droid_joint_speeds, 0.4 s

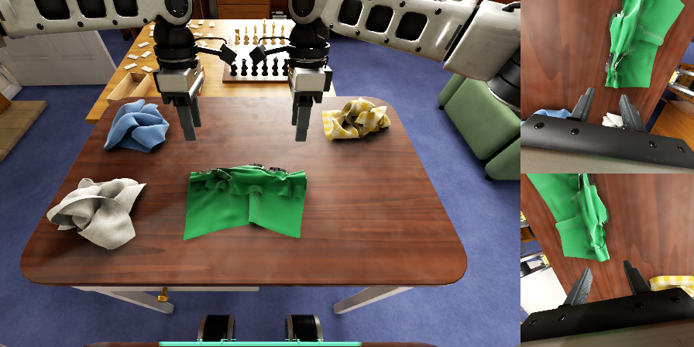R joints 86 19 -89 72 99 -98 -36, 471 -79 922, -26 0 -97, 97 0 -26, 55. L joints 97 27 -107 77 111 -88 -42, 470 137 921, -26 -1 -97, -97 0 26, 45. Torso joints 397. Base. Head 0 54. Camera 113 0 1260, 58 0 -81, 0 -100 0

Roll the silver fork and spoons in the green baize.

[-0.04, 0.15, -0.08, 0.35, -0.11, 0.20, 0.18, 0.91, -0.03, 0.03, -0.01, 0.28, -0.16, 0.18, 0.01, 0.88, 0.007, 0.000, 0.000, 0.000, 0.00, 0.00]
